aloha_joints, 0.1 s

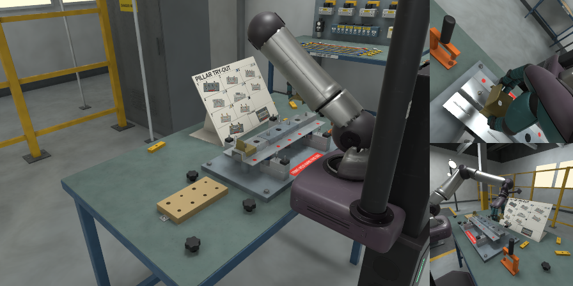R joints -11 48 -66 83 11 92 114, 398 -275 166, 2 1 -100, -98 -20 -2, 46, tips 15 14 124, 23 76 125, 6 76 126, -10 43 56, -22 42 51. Torso joints 685. Base. Camera -244 794 591, 64 -62 -45, -71 -71 -4
[-0.185, 0.838, -1.145, 1.447, 0.196, 1.598, 1.996, 0.48, 0.015, 0.014, 0.124, 0.023, 0.076, 0.125, 0.006, 0.076, 0.126, -0.010, 0.043, 0.056, -0.022, 0.042, 0.051, 0.685, 0.000, 0.000, 0.000]

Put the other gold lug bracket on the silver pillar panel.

[-0.072, 0.903, -1.134, 1.426, 0.269, 1.620, 2.063, 0.33, 0.017, 0.037, 0.120, 0.023, 0.064, 0.124, 0.006, 0.066, 0.123, -0.011, 0.043, 0.056, -0.022, 0.042, 0.051, 0.685, 0.000, 0.000, 0.000]
